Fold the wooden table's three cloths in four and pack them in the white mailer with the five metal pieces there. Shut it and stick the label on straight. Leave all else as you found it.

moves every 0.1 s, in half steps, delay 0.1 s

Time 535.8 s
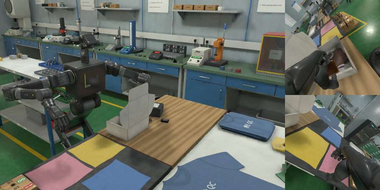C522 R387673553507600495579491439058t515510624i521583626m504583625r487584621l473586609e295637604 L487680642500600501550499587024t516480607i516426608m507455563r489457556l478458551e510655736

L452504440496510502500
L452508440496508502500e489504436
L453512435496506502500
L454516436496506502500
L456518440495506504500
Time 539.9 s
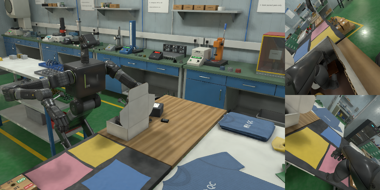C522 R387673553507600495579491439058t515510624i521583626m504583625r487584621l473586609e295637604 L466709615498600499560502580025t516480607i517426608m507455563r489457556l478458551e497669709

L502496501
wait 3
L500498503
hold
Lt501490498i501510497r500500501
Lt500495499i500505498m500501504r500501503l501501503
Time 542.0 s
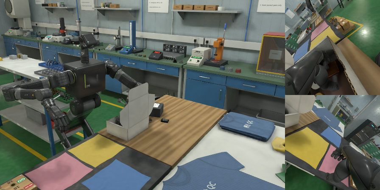C522 R387673553507600495579491439058t515510624i521583626m504583625r487584621l473586609e295637604 L466708615498600499560502580031t516485607i516421608m507457574r490460566l478460559e497669709

L505436506501496498500t500499500
L513430516501494498500
L517432524501490498500
L523442530501486498500
L526452533501484498500
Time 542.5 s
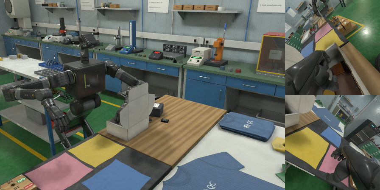C522 R387673553507600495579491439058t515510624i521583626m504583625r487584621l473586609e295637604 L467694617499600499557501582030t516484607i516421608m507457574r490460566l478460559e501663710

L530462538501480498500
L532466542500476500500
L536470547500474500500
L538472551500474500500
L540476555502474501500
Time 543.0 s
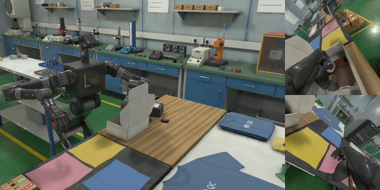C522 R387673553507600495579491439058t515510624i521583626m504583625r487584621l473586609e295637604 L475685626500600499541500591030t516484607i516421608m507457574r490460566l478460559e506659719

L543478557500474500500
L547484562500474500500e514484568
L549488563500476500500
L542492556502480501500
L532494542502484501500
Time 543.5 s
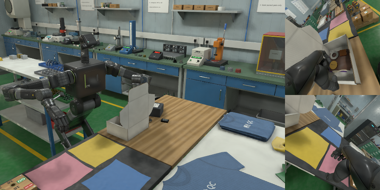C522 R387673553507600495579491439058t515510624i521583626m504583625r487584621l473586609e295637604 L485680640501600500521500598030t516484607i516421608m507457574r490460566l478460559e509656735

L517498524
hold
L502500504
hold
hold
hold
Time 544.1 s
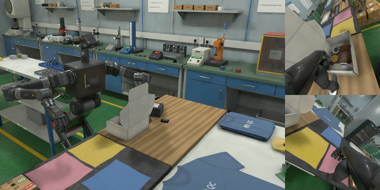C522 R387673553507600495579491439058t515510624i521583626m504583625r487584621l473586609e295637604 L489680645500600500514500599030t516484607i516421608m507457574r490460566l478460559e510655741

hold
Lt501502504i500497506m499500504
Lt502509512i501488514m499495522
Lt501518516i502479516m498471544
Lt497522512i504478510m499448545
Lt499518505i505489504m500448528
Lt499511499i506496500m503462507
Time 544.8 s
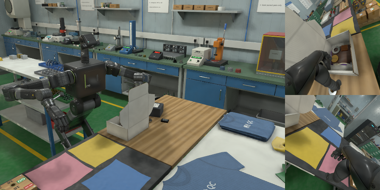C522 R387673553507600495579491439058t515510624i521583626m504583625r487584621l473586609e295637604 L489680645500600500514500599070t516501624i518400624m504433618r490460566l478460559e510655741

Li504498500m502482500
hold
Lm500497500
hold
hold
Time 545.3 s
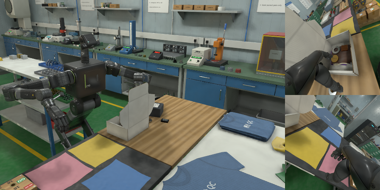C522 R387673553507600495579491439058t515510624i521583626m504583625r487584621l473586609e295637604 L489680645500600500514500599096t515512623i523394624m506394625r490460566l478460559e510655741

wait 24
L510498510500494500500t500490502i500507501m500504500
L518500520498488499500t500489502i500513501m500509500
L527502528497480500500t500490501i500513501m500512500
L531504532499476502500t500494500i500505500m500511500
L535506530499474502500t500496500i500503500m500505500
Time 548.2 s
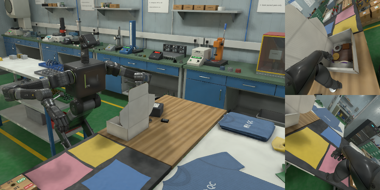C522 R387673553507600495579491439058t515510624i521583626m504583625r487584621l473586609e295637604 L492680648501600500507500600083t515502624i523406625m506402625r490460566l478460559e509655745

L535508527500472500500t500496500i500503500m500501500
L533510523500472500500t500498500i500502500m500501500
L535512520500472500500
L533514516500474500500
L532516513500474500500
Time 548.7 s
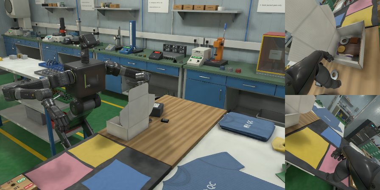C522 R387672554507600495579491439058t515510624i521583626m504583625r487584621l473586609e295637604 L501683654500600499482501598074t516498624i523409625m506408625r490460566l478460559e508655753

L530522509500474500500
L531530505500472500500
L533544498500472500500
L535554492500474500500
L534560487500480500500
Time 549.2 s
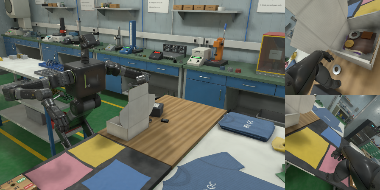C522 R387672554507600495579491439058t515510624i521583626m504583625r487584621l473586609e295637604 L508689655500600499463500593074t516498624i523409625m506408625r490460566l478460559e507657754

L531556480500486500500
L527544479
L521532480
L512518489
hold
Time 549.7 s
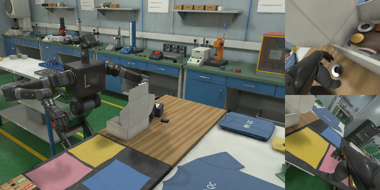C522 R387673553507600495579491439058t515510624i521583626m504583625r487584621l473586609e295637604 L514701651500600500453500589074t516498624i523409625m506408625r490460566l478460559e506663751

hold
hold
L500506500
L500514500
L498520499e498502499
L500520497501498498500
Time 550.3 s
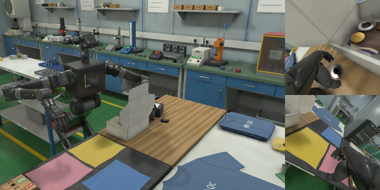C522 R387672554507600495579491439058t515510624i521583626m504583625r487584621l473586609e295637604 L515703650500600500454500589074t516498624i523409625m506408625r490460566l478460559e505664750

L500520497
L498520499
L500512500
hold
L500500500
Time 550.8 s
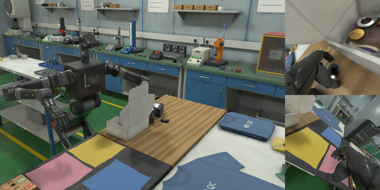C522 R387673553507600495579491439058t515510624i521583626m504583625r487584621l473586609e295637604 L514708649500600500453500588074t516498624i523409625m506408625r490460566l478460559e505665749

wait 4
L502500501
hold
hold
Lt499494500i500506500m500506500
Lt499488500i500511500m500511500
Lt500487500i500512500m500512500
Lt500488500i500512500m500512500
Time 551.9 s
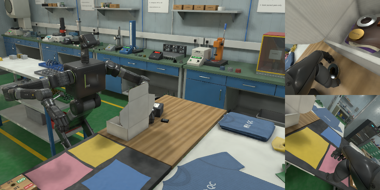C522 R387673553507600495579491439058t515510624i521583626m504583625r487584621l473586609e295637604 L514708649500600500453500588059t515490624i523417625m506416625r490460566l478460559e505665749

Lt500495500i500510500m500511500
Li500501500m500500499
Lt501488498i500502499m500503498r500500497l501500498
Lt502476495i499505498m500507497
Li499509498m500509497r500500497l501500497
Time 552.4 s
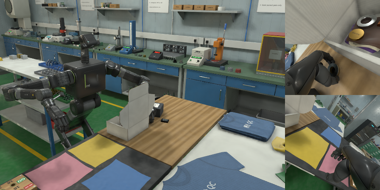C522 R387673553507600495579491439058t515510624i521583626m504583625r487584621l473586609e295637604 L514708649500600500453500588045t515483624i523424625m506422625r490460564l479460558e505665749

Lt501476495i499514498m500515497r500500497
Ll501500498
Lm500516497r500500497l500500498
Lt501475494m500514496r500500497l500500498
L502496501l500500498
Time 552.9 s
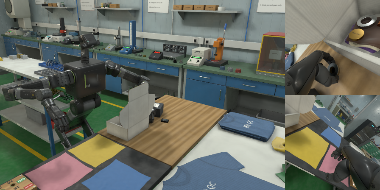C522 R387673553507600495579491439058t515510624i521583626m504583625r487584621l473586609e295637604 L514708649500600500453500588043t515483624i524426625m506423625r490460560l479460555e505665749

L498482503r500499497l500499498
L495466507
L493448510
L488438514499502502500r500499499l500499498
L482432515499510502500
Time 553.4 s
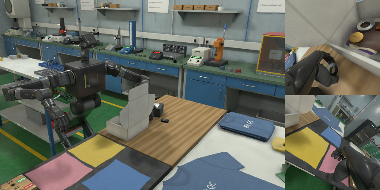C522 R387673553507600495579491439058t515510624i521583626m504583625r487584621l473586609e295637604 L513702650501600500453500588043t515483624i524427625m506423625r490459557l478459552e506664750

L477432516500518500500
L469434513500524500500r499499499
L465438512500524500500
L464450506500526500500
L466464500500526500500
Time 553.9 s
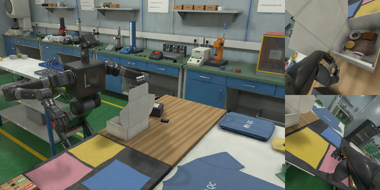C522 R387672553507600495579491439058t515510624i521583626m504583625r487584621l473586609e295637604 L506686653500600500467500594043t515483624i524427625m506423625r490458556l478458551e508657752

L469474493502526501500
L469480485502526501500
L466484479502528501500
L462488474502528501500
L460490470503526500500e507494459
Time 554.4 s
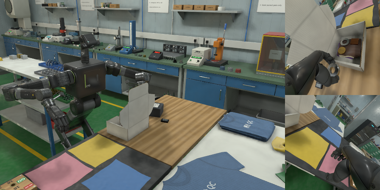C522 R387672553507600495579491439058t515510624i521583626m504583625r487584621l473586609e295637604 L498681650500600501489499599043t515483624i524427625m506423625r490458556l478458551e509655748

L460490467503526500500
L464490465503526500500
L464492465502526501500
L464498465502526501500
L465504463503526500500
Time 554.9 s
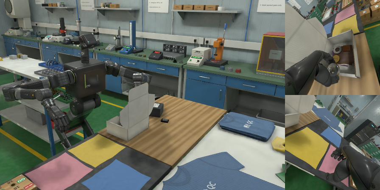C522 R387673553507600495579491439058t515510624i521583626m504583625r487584621l473586609e295637604 L489680642501600503511497599043t515483624i524427625m506423625r490458556l478458551e510655737

L464512460503526500500
L463520459503526500500
L466530464503526500500
L475536473503524500500
L488544486501516498500
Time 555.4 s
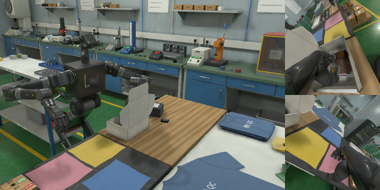C522 R387673553507600495579491439058t515510624i521583626m504583625r487584621l473586609e295637604 L479686632502600506534494594043t515483624i524427625m506423625r490458556l478458551e507657723

L495550497500510500500
L500548503
L502542504
L502524504
hold
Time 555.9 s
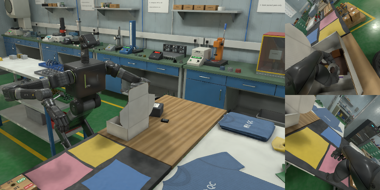C522 R387672554507600495579491439058t515510624i521583626m504583625r487584621l473586609e295637604 L479696631502600506538494592043t515483624i524427625m506423625r490458556l478458551e506662724

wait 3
L502498501
L502502501
L502508501
L499510502501500498500
L499510502
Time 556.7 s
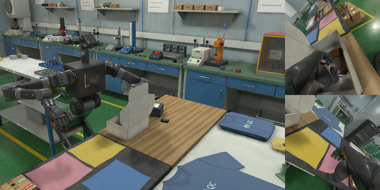C522 R387673553507600495579491439058t515510624i521583626m504583625r487584621l473586609e295637604 L479697631502600506538494592043t515483624i524427625m506423625r490458556l478458551e505663724

L499510502
L500512503
L502510501
L503510502
L502510501
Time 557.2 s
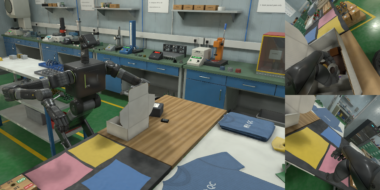C522 R387673553507600495579491439058t515510624i521583626m504583625r487584621l473586609e295637604 L479700631503600506538493592043t515483624i524427625m506423625r490458556l478458551e505664724

L500512503
L500510503
L500510503
L500510503t502472493i498513497m500515496r500499500
L502512501
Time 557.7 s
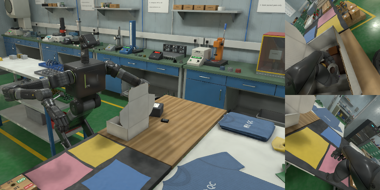C522 R387673553507600495579491439058t515510624i521583626m504583625r487584621l473586609e295637604 L479703631503600506538493592043t515483624i524427625m506423625r490458556l478458551e504665725

L502496501
hold
L500494503
hold
hold
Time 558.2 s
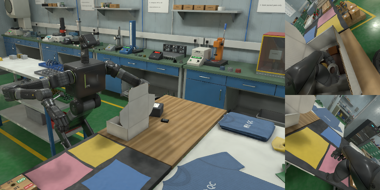C522 R387673553507600495579491439058t515510624i521583626m504583625r487584621l473586609e295637604 L479704631503600506538493592043t515483624i524427625m506423625r490457556l478458551e504666725

hold
L502500501
Lt501478495i499509498m500512497r500501501l500500501
Lt500492499i499500500m500503499r500501502l501502505
Lt500504500i500492500m500495500r500502505l501503506
Lt500506500i500491500m500494500r500502508l501502507
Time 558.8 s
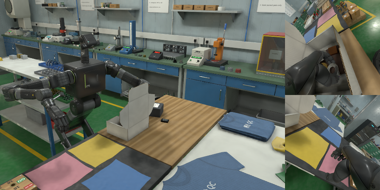C522 R387673553507600495579491439058t515510624i521583626m504583625r487584621l473586609e295637604 L479704631503600506538493592044t515483624i524425625m506422625r490458558l478460553e504666725

Lt500507500i500491500m500494500
Li500493500
Lt500502500i500495500r500500502l500500501
hold
Lt500499500
Li500499500
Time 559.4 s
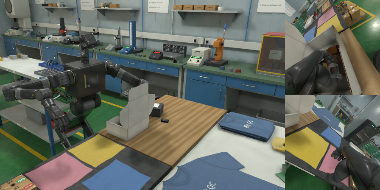C522 R387673553507600495579491439058t515510624i521583626m504583625r487584621l473586609e295637604 L479704631503600506538493592058t515489624i524415625m506416626r490460566l478461559e504666725

Lm500500501
Li500500501
Li500501500
L500492503i500501500
L500476503i500501500m500500499
L502456501
L503436502499498502500i500501500
L504424505
L507420515496500502500
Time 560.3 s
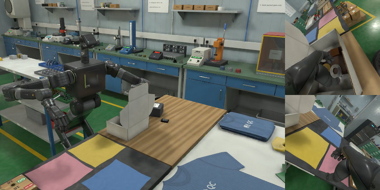C522 R387673553507600495579491439058t515510624i521583626m504583625r487584621l473586609e295637604 L479697631503600506538493592057t515489624i524416626m506417625r490460566l478461559e505663724

L512426521496500502500
L519446525496500502500
L524464532
L536478542499500502500
L544482553496498502500
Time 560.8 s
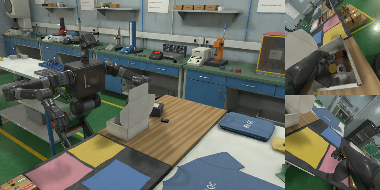C522 R387673553507600495579491439058t515510624i521583626m504583625r487584621l473586609e295637604 L482682636502600503537496593057t515489624i524417625m506417625r490460566l478461559e508657728

L553486561
L558488567
L560490568499500502500
L559492566
L555496561499498502500
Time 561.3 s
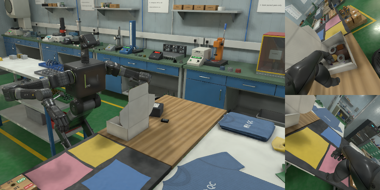C522 R387672554507600495579491439058t515510624i521583626m504583625r487584621l473586609e295637604 L495679650501600501536499593057t515489624i524417625m506417625r490460566l478461559e509655743

L557498554e495486555
L563500549e496484548
L572500543
L580502536500500500500
L584502530
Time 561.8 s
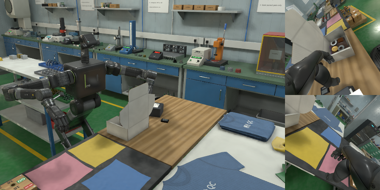C522 R387672554507600495579491439058t515510624i521583626m504583625r487584621l473586609e295637604 L509678662500600501536500593057t515489624i524417625m506417625r490460566l478461559e509652756

L584502520
L579504506
L569504492
L562508477
L561514465
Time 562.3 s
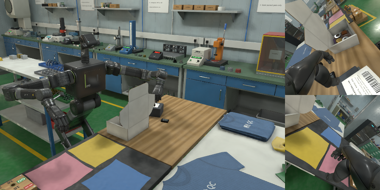C522 R387672554507600495579491439058t515510624i521583626m504583625r487584621l473586609e295637604 L528679665499600500536500593057t515489624i524417625m506417625r490460566l478461559e509652753

L561522455
L560530452
L554538457
L542544468
L527550479
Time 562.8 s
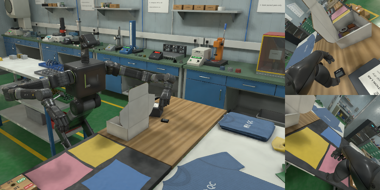C522 R387673553507600495579491439058t515510624i521583626m504583625r487584621l473586609e295637604 L542685655499600501536500593057t515489624i524417625m506417625r490460566l478461559e511652737

L514560490
L506564495
L500558497
L500542497
L500522500
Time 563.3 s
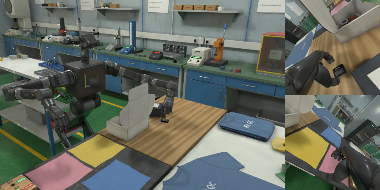C522 R387673553507600495579491439058t515510624i521583626m504583625r487584621l473586609e295637604 L546700651500600501536499593057t515489624i524417625m506417625r490460566l478461559e508657731

hold
L499498502
hold
hold
L499502502
L499508502e502498504
